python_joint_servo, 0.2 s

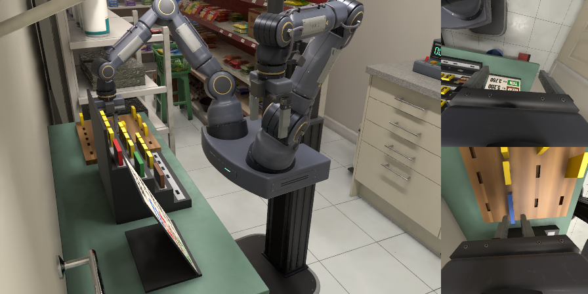R joints 18 28 12 98 -31 57 -73, 467 -300 109, -1 0 -100, -99 10 1, 26. L joints 22 -22 5 105 -17 91 -18, 241 360 331, 0 0 -100, 0 100 0, 110. Torso joints 509. Base. Camera 788 1098 724, -44 -78 -45, -87 49 0
right.servo_j([0.312, 0.486, 0.215, 1.704, -0.540, 0.992, -1.280])
right.gripper.move(0.026)
left.servo_j([0.382, -0.384, 0.095, 1.837, -0.299, 1.583, -0.312])
left.gripper.move(0.110)
torso.move(0.509)
base.move(0.000, 0.000, 0.000)

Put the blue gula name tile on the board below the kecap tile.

right.servo_j([0.327, 0.526, 0.202, 1.684, -0.555, 0.961, -1.291])
